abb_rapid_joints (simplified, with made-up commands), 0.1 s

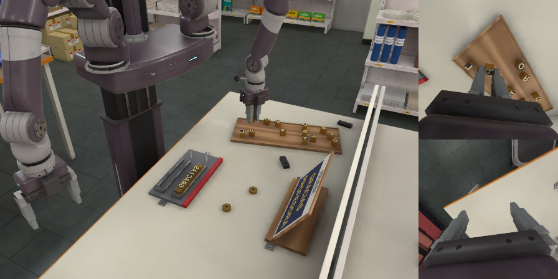R joints 55 38 28 88 0 27 -55, 293 -520 174, -1 1 -100, 0 100 1, 94. L joints 13 44 39 114 1 -16 -32, 283 240 71, -1 0 -100, 32 95 0, 19. Torso joints 892. Base. Camera 945 -686 751, -57 59 -57, 73 69 -2
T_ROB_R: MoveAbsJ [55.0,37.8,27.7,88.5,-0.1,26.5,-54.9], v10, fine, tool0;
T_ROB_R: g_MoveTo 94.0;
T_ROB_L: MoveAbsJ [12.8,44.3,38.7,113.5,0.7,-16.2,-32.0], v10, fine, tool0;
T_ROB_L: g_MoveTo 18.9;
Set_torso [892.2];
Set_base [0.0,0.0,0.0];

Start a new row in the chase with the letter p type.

T_ROB_R: MoveAbsJ [55.0,37.9,27.6,88.3,0.0,26.6,-55.0], v10, fine, tool0;
T_ROB_L: MoveAbsJ [1.8,43.2,39.7,114.7,0.2,-17.1,-8.0], v500, fine, tool0;
T_ROB_L: g_MoveTo 0.0;
